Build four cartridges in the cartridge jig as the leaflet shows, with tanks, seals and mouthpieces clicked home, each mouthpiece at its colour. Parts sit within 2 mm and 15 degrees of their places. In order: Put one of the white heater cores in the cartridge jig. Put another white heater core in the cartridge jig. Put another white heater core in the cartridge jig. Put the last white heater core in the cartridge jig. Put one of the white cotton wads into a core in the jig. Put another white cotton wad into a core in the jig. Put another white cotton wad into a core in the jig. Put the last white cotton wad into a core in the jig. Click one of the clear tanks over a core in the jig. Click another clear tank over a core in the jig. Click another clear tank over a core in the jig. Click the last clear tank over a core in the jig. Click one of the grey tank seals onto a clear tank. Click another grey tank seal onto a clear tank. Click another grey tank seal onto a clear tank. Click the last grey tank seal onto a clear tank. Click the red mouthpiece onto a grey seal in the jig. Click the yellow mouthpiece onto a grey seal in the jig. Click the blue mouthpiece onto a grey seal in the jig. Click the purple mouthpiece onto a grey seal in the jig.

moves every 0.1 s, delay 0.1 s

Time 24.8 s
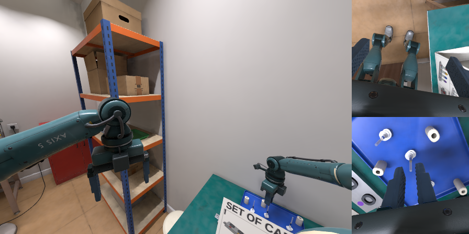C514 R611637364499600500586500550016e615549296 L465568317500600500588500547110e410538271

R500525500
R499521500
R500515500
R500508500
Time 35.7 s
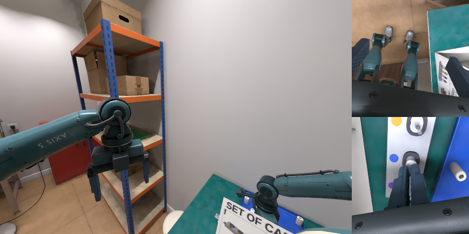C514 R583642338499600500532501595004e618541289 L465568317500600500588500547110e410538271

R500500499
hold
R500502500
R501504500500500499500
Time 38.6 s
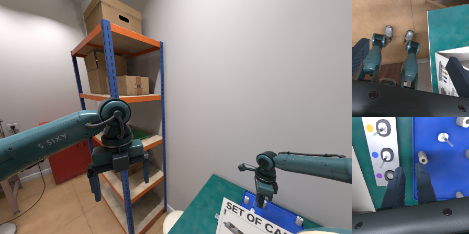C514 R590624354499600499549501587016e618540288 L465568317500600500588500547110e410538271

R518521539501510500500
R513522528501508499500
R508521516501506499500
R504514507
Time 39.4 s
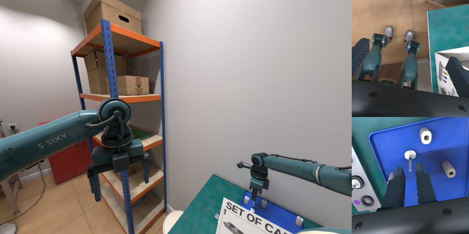C514 R597636369499600500563501578016e613555300 L465568317500600500588500547110e410538271

R500520498500500501500
R499526499
R499526500
R499521500
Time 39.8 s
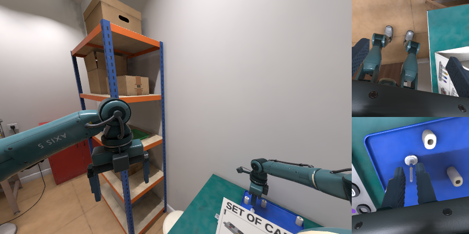C514 R597644369498600500563501578016e611558301 L465568317500600500588500547110e410538271

R500515499
R500508499
hold
hold
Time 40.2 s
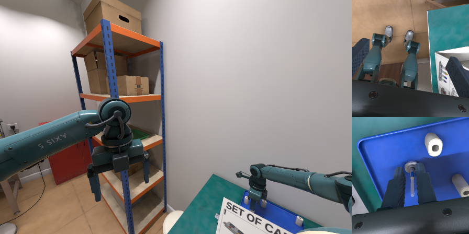C514 R597650369498600500563501578016e610561303 L465568317500600500588500547110e410538271

R500500500500500500484
hold
hold
hold
hold
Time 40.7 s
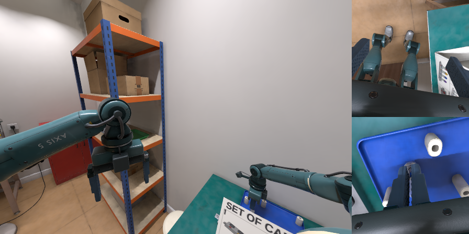C514 R597650369498600500563501578005e610561303 L465568317500600500588500547110e410538271

hold
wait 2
R500486498500492500500
R500473494500482500500
R500472484500474500500
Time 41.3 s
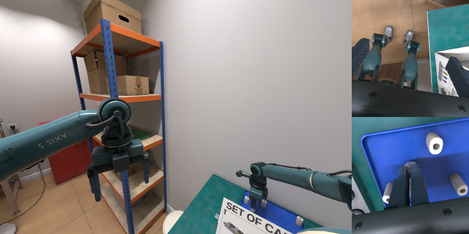C514 R597646368498600500555501583004e611559302 L465568317500600500588500547110e410538271

R499480475500469500500
R499487469500467500500
R498493466499467500500
R498496465499467500500
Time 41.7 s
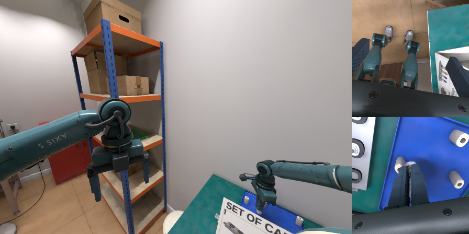C514 R597638357499600500511500599004e616548295 L465568317500600500588500547110e410538271

R498498465500466500500e506478481
R498499466500466501500
R498500466499467501500
R498502465499467500500
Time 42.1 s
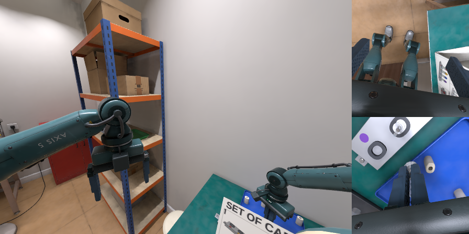C514 R596637341499600500460500592004e619537287 L465568317500600500588500547110e410538271

R498505467500467500500
R499511474500471500500
R499516482499477500500
R499512491499487500500
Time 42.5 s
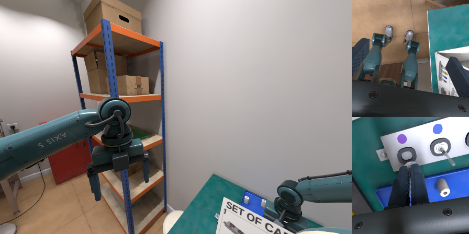C514 R595640328499600499423500564004e619530282 L465568317500600500588500547110e410538271

hold
hold
hold
R500504500
R500507499
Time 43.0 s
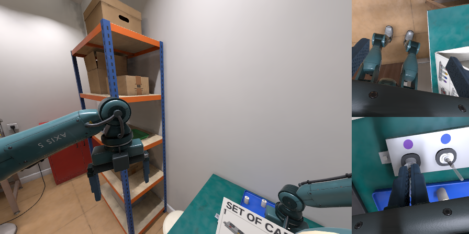C514 R595642327499600499419500558004e619531283 L465568317500600500588500547110e410538271

R500508499
R500506500
R500504501
R500503500
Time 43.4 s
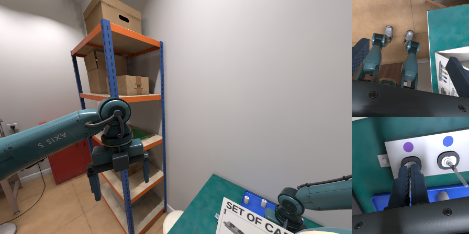C514 R595645327499600499419500559004e619533284 L465568317500600500588500547110e410538271

R500503500
R500503500
R500502500
hold
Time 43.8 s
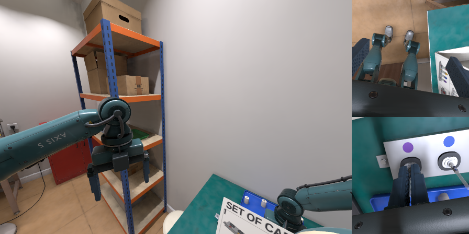C514 R595647327499600499419500559004e619534285 L465568317500600500588500547110e410538271

hold
R500500500501500500515
R500500500500500500512
hold
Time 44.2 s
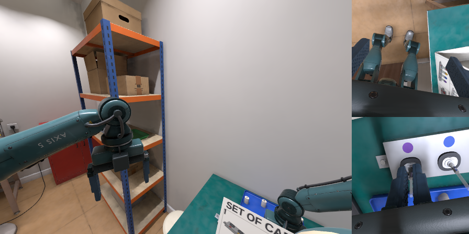C514 R595647327499600500419500559013e619534285 L465568317500600500588500547110e410538271

hold
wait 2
R500484500501503500510
R500468502501508500500
R502462511500518500500
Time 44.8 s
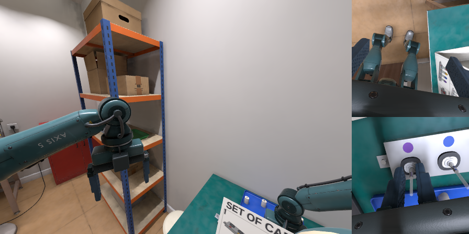C514 R595644327499600499420500560019e618532283 L465568317500600500588500547110e410537271

R504468521500527500500
R506486533500530500500
R506505541500530501500
R506518541500530501500
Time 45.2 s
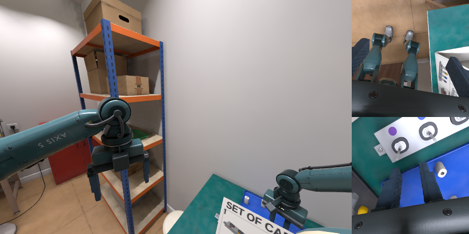C514 R597631336499600500446499584026e619529281 L465568317500600500588500547110e410538271

R506523536500528500500
R504524525500522499500
R502522514500516499500
R501513506501509499500
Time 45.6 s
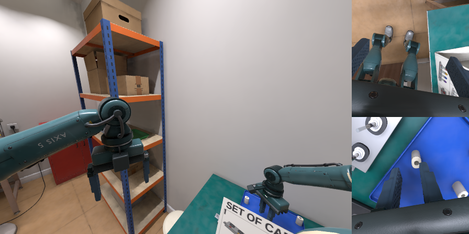C514 R599640351498600500485500599026e617543292 L465568317500600500588500547110e410537271

hold
hold
hold
R500509500500501500500
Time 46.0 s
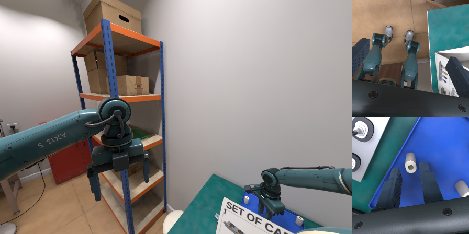C514 R599644352499600500493500600026e617545293 L465568317500600500588500547110e410538271

R500518501500502501500
R500518500
R500513500
R500507500
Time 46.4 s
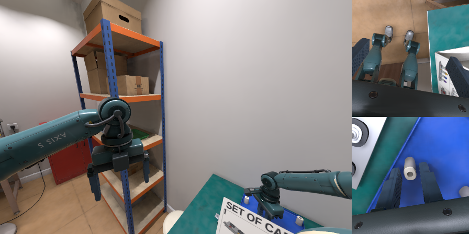C514 R599649353498600500495500600026e616549295 L465568317500600500588500547110e410537271

hold
hold
hold
R500500500500500500474
hold
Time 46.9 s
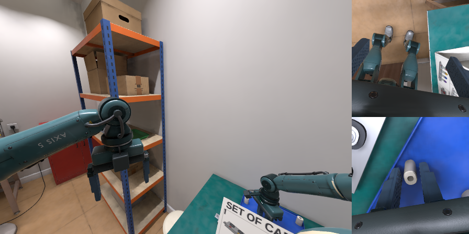C514 R599651353498600500495500600026e616550295 L465568317500600500588500547110e410538271

hold
hold
hold
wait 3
R494484501500506500500
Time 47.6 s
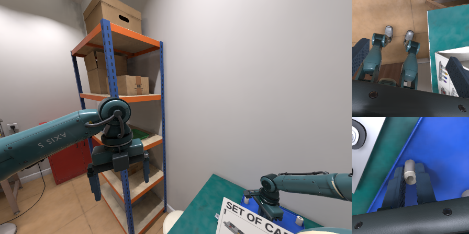C514 R599651353498600500495500600015e616550296 L465568317500600500588500547110e410538271

R486468502500512500500
R475464503500518499500
R463468504499523500500
R457471505499525500500
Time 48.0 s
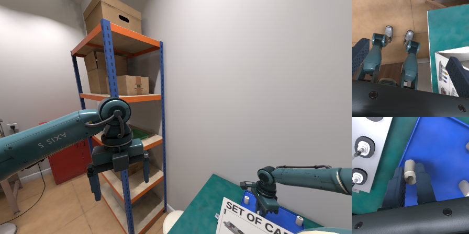C514 R592640353499600501511499599015e616546294 L465568317500600500588500547110e410538271

R454474506500525500500
R454477506500524501500
R456481506500523501500
R465493505500519500500
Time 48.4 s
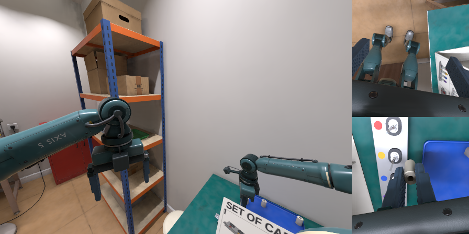C514 R573628356499600500547500588015e615550297 L465568317500600500588500547110e410537271

R476504503500514500500
R488506501
R497503500500502501500
hold
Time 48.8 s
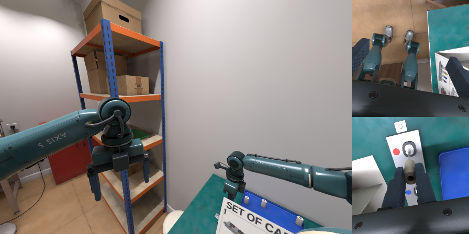C514 R561627357499600500564500577015e611557302 L465568317500600500588500547110e410537271

R501500500500500500500
R500501500
R499504500
R498508499500501499500
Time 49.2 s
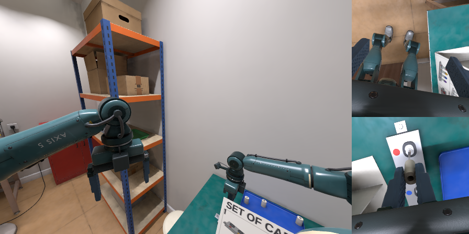C514 R562628357498600500565501576015e611557302 L465568317500600500588500547110e410537271

R499511499
R499513500
R500516500
R500519500
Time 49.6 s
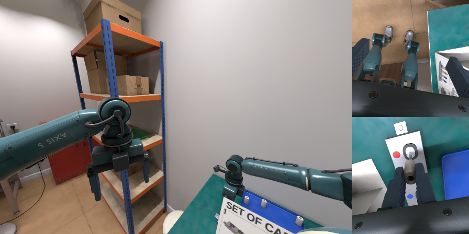C514 R561632357499600500565500576015e610559303 L465568317500600500588500547110e410538271

R500519500
R500518500e497504503
R500515500e497503503
R499511500e498502502
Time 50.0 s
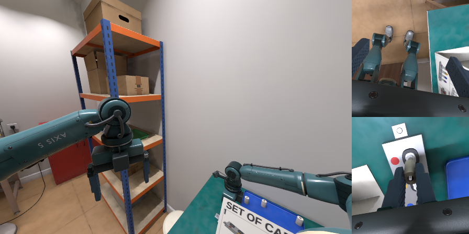C514 R561641356499600500565500576015e609561304 L465568317500600500588500547110e410538271

R500509499
R500505501
R500503500
hold
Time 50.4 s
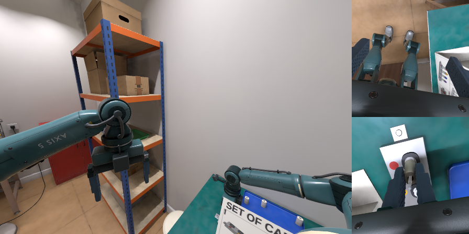C514 R561645357499600500566500576015e608563305 L465568317500600500588500547110e410538271

hold
R500500500500500500515
R500500500500500500509
hold
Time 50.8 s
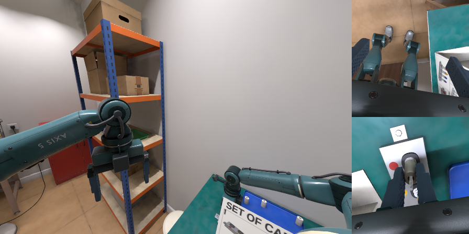C514 R561645357500600500565500576021e608563305 L465568317500600500588500547110e410538271

hold
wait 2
R501483500500501500500
R503466502500502500503
R513461508500503500500
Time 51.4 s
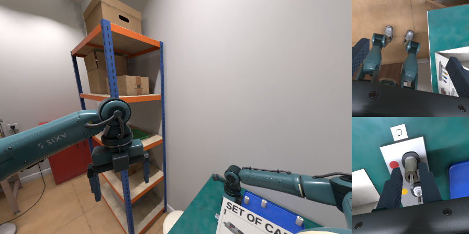C514 R561642356499600500566500575024e609562304 L465568317500600500588500547110e410538271

R524468515499504500500
R534485522499504501500
R540502525500504501500
R542512526500505500500
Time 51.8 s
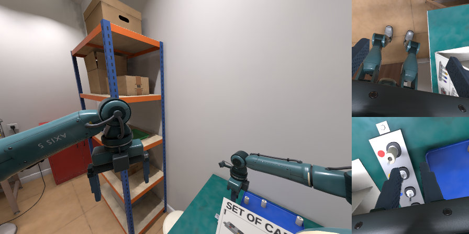C514 R571630363499600500570501572027e611556302 L465568317500600500588500547110e410538271

R541516526500505500500
R539519525500504500500
R536522523500504499500
R526523516500503499500
